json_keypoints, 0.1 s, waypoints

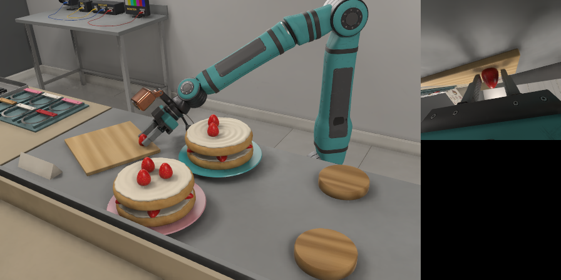R 382 -576 34, 51 -62 -59, 77 63 0, 44. Camera 1494 57 699, -83 -30 -48, -31 95 -5
{"arm": {"points": [320.0, -501.1, 105.0, 356.9, -596.2, 34.2, 406.2, -555.9, 34.4]}}

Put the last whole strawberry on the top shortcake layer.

{"arm": {"points": [320.7, -500.8, 104.8, 360.5, -592.9, 33.4, 402.8, -558.3, 33.3]}}
